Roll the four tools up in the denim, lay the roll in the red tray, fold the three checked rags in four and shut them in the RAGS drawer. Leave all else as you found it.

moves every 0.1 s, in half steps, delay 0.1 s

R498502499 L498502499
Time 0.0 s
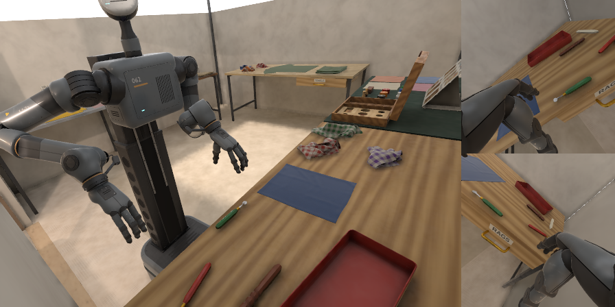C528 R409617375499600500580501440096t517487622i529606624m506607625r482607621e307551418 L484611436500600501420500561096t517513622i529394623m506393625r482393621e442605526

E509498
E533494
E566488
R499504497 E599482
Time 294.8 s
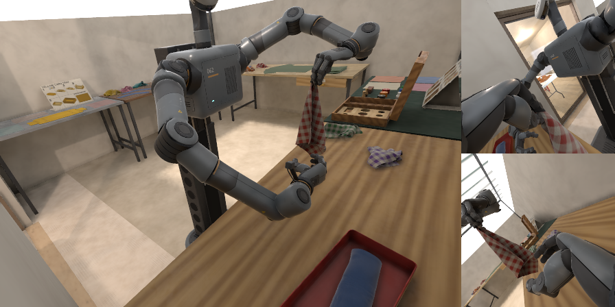C528 R551606421491509599600501509044t517517623i526577625m506577625r485578621e457559384 L572549469455589498582543539000t514461624i524449625m506448625r487452621e571499548

hold
hold
hold
hold
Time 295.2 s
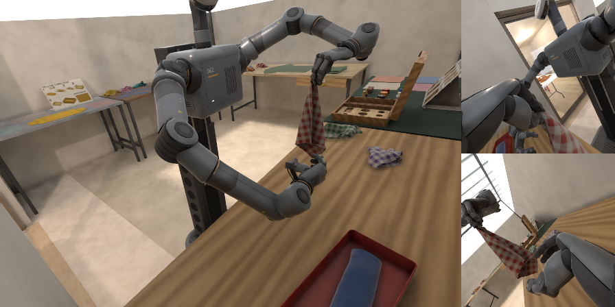C528 R551606421491509599600501509044t517517623i526577625m506577625r485578621e457559384 L572549469455589498582543539000t514461624i524449625m506448625r487452621e571499548

hold
hold
hold
hold
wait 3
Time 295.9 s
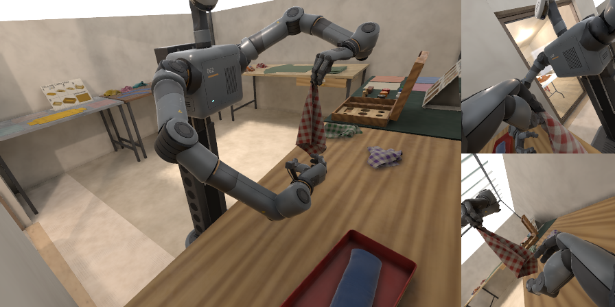C528 R551606421491509599600501509044t517517623i526577625m506577625r485578621e457559384 L572549469455589498582543539000t514461624i524449625m506448625r487452621e571499548

hold
hold
hold
hold
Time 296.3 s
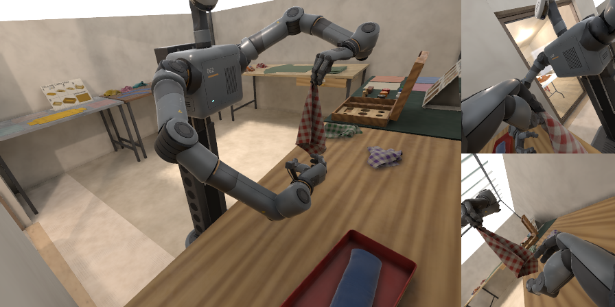C528 R551606421491509599600501509044t517517623i526577625m506577625r485578621e457559384 L572549469455589498582543539000t514461624i524449625m506448625r487452621e571499548

hold
hold
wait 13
R505496512496508499500t500504500i500496500m500496500r500495500
R511490525490516499500t500507500i500497500m500498500
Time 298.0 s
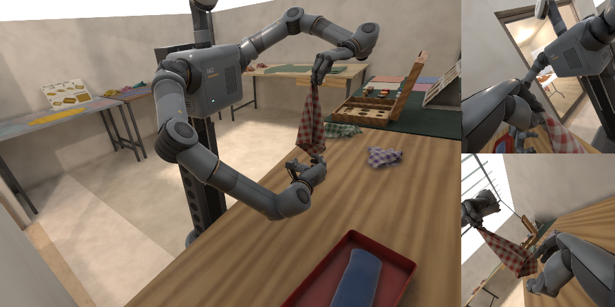C528 R551606421491509599600501509044t517517623i526577625m506577625r485578621e457559384 L572549469455589498582543539000t514461624i524449625m506448625r487452621e571499548

R516484540484524500500t500502500i500499500m500498500r500498500
R520482551482530500500t500504500i500498500m500498500r500499500
R522482555482530500500t501512498i499492499m500495499
R520484551483528501500t500502500i500499500m500499500
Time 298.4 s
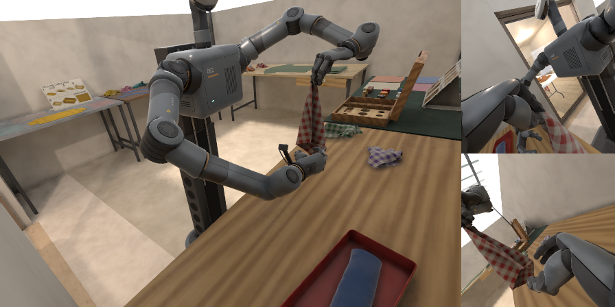C528 R556603429507519598600501492037t517521623i526574625m506574625r485574621e449557382 L572549469455589498582543539000t514461624i524449625m506448625r487452621e571499548

R520488548485526503500t500496500i500501500
R518492544487522502500
R516496540490514502500
R514500536493508502500
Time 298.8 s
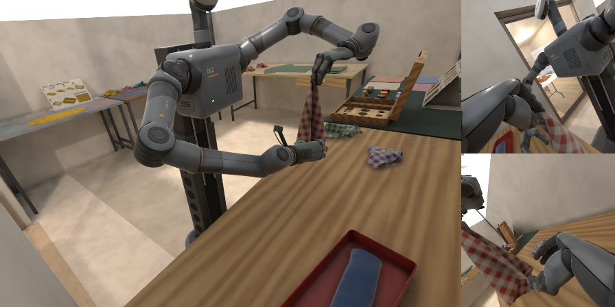C528 R561600440526531591596500473035t517521623i526573624m506573625r485573621e443560383 L572549469455589498582543539000t514461624i524449625m506448625r487452621e571499548

R514502533496506502500
R513504532497504500500
R510506529
R510508529497502500500
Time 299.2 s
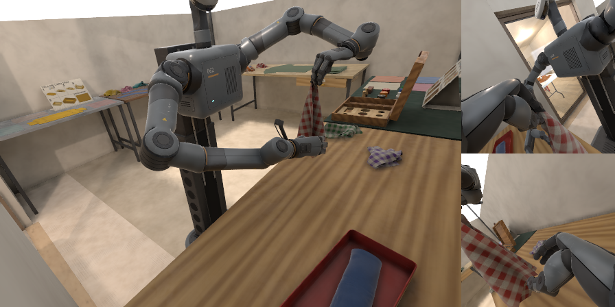C528 R564600447529534589595500469036t517521623i526573624m506573625r485573621e444565385 L572549469455589498582543539000t514461624i524449625m506448625r487452621e571499548

R509510526
R508512525499502502500
R508516522
R504518519500502500500
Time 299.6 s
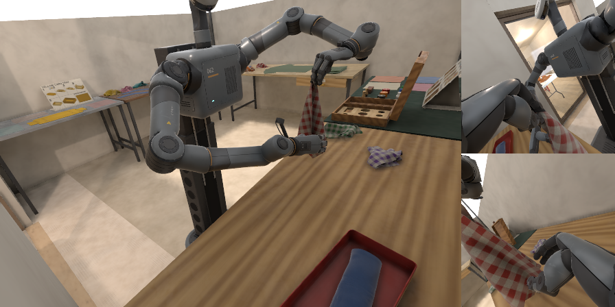C528 R566602453530536589595500468036t517521623i526573624m506573625r485573621e447569387 L572549469455589498582543539000t514461624i524449625m506448625r487452621e571499548

R501516514
R501514508
hold
hold
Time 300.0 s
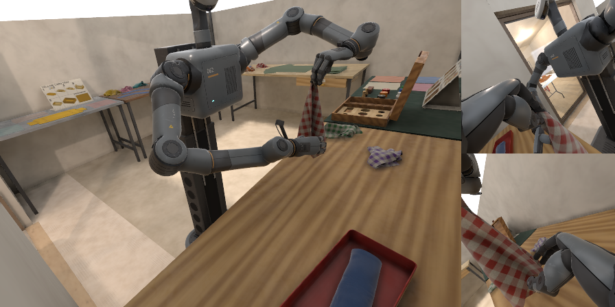C528 R566605456530536588595500467036t517521623i526573624m506573625r485573621e447573390 L572549469455589498582543539000t514461624i524449625m506448625r487452621e571499548

hold
Rt500504500i500496500m500495500r500495500
hold
Rt500504500i500496500m500495500r500495500
Rt500503500i500496500m500495500r500495500
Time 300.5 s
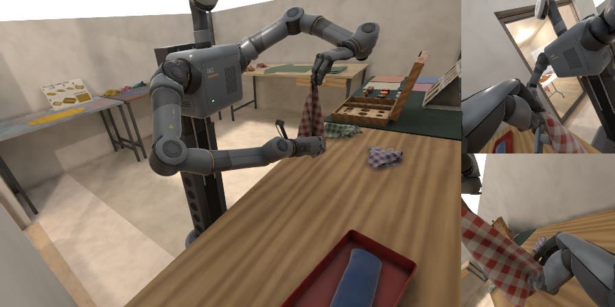C528 R566605456530536588595500467029t517524623i526569624m506569625r485569621e447573390 L572549469455589498582543539000t514461624i524449625m506448625r487452621e571499548

Rt500503500i500496500m500495500r500495500
Rt500503500i500496500m500495500r500495500
Rt500503500i500496500m500495500r500495500
Rt500503500i500496500m500495500r500494500
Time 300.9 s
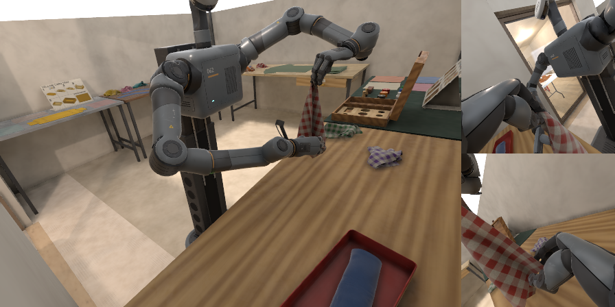C528 R566605456530536588595500467020t517527623i525565624m506563625r486563621e447573390 L572549469455589498582543539000t514461624i524449625m506448625r487452621e571499548

Rt500503500i500496500m500495500r500494500
Rt500504500i500496500m500495500r501494500
Rt500504500i500496500m500495500r501494500
Rt500504500i500496500m500495500r500495500
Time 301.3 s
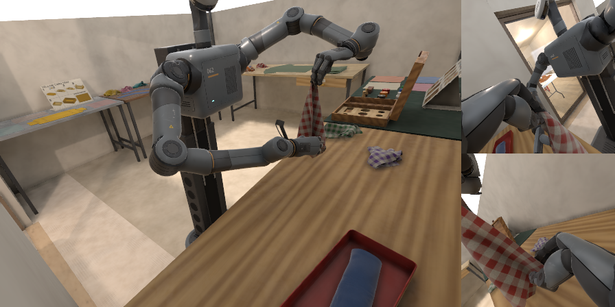C528 R566605456530536588595500467011t517531623i525560624m506557625r487556621e447573390 L572549469455589498582543539000t514461624i524449625m506448625r487452621e571499548

Rt500504500i500496500m500495500
Rt500504500i500496500
Rt500504500i500495500
Rt500504500i500495500
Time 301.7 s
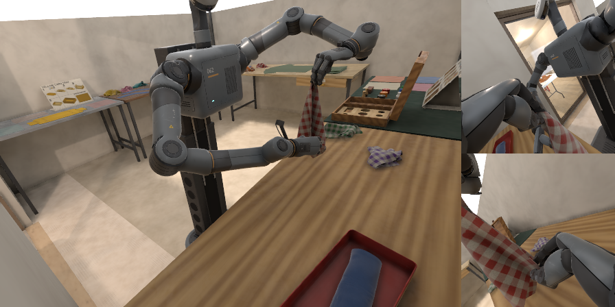C528 R566605456530536588595500467001t517536623i524555625m506551625r487552621e447573390 L572549469455589498582543539000t514461624i524449625m506448625r487452621e571499548

Rt500504500i500495500m500496500r500496500
Rt500504500i500495499
Rt500505500
Rt500503499i500497499
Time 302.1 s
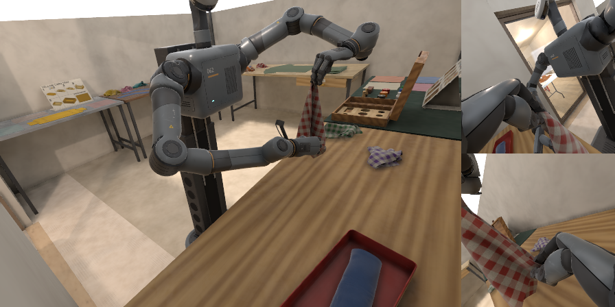C528 R566605456530536588595500467000t517537624i524551625m506549626r487549621e447573390 L572549469455589498582543539000t514461624i524449625m506448625r487452621e571499548

Rt501513496i499492497m500495497
Rt502522491i499486494m500492495
Rt504529487i499483492m500491494
Rt504528488m500491495
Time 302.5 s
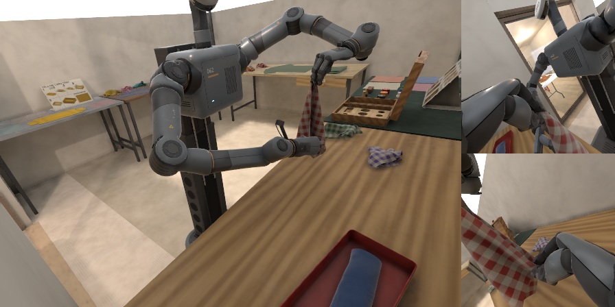C528 R566605456530536588595500467000t516539624i524550625m506548625r487548621e447573390 L572549469455589498582543539000t514461624i524449625m506448625r487452621e571499548

Ri499484493
hold
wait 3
R498498496496500502500 L503502503498496499500
R495494490493502502500 L508504506497488500500
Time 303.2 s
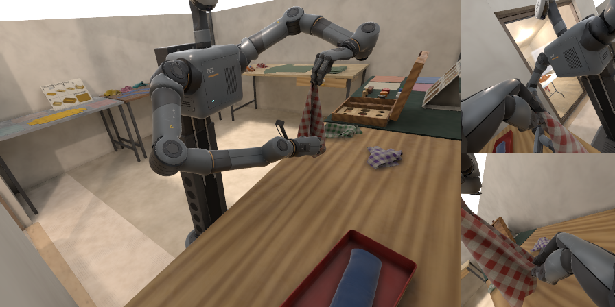C528 R566605456530536588595500468000t516540624i524550625m506548625r487548621e447573390 L572549469455589497582543539000t514461624i524449625m506448625r487452621e571499548

R493490486490502502500 L512506510497480500500e492490528
R491486482487502502500 L514510512494476500500e487486534
R491482479485502503500 L515508510493472499500e486488538
R491482479485502503500 L517510511494472500500e486492541
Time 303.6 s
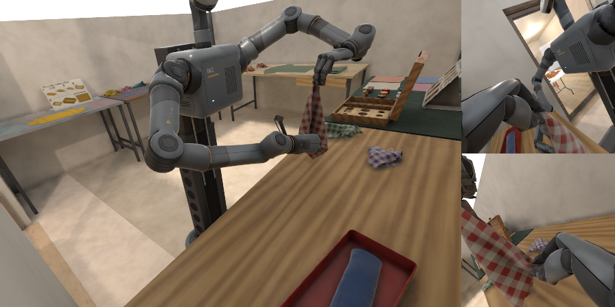C528 R565603452531544584594499466000t516540624i524550625m506548625r487548621e446568387 L575550471456589488575544550000t514461624i524449625m506448625r487452621e569498554

R493482481486502504500 L515510510496472499500e486494541
R494482482486502504500 L515512510494472498500e487500544
R494482485486502504500 L514510509493472499500e485502545
R494482485486502504500 L514510509493474499500e485502542
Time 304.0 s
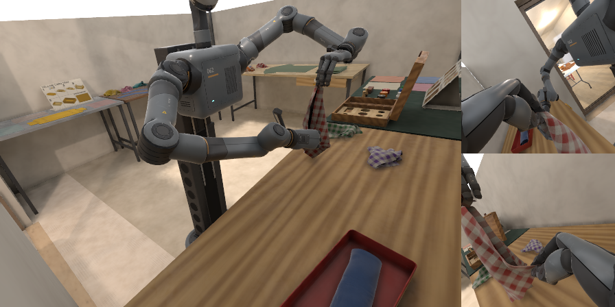C528 R563599447531553579593498465000t516540624i524550625m506548625r487548621e446558382 L579552472461588475563546563000t514461624i524449625m506448625r487452621e566497563

R493480484486502504500 L512510507494474498500
R493480484486502504500 L510512506495472496500
R496480483485502506500 L510512506496472499500
R497480485485504506500 L510512506494472498500
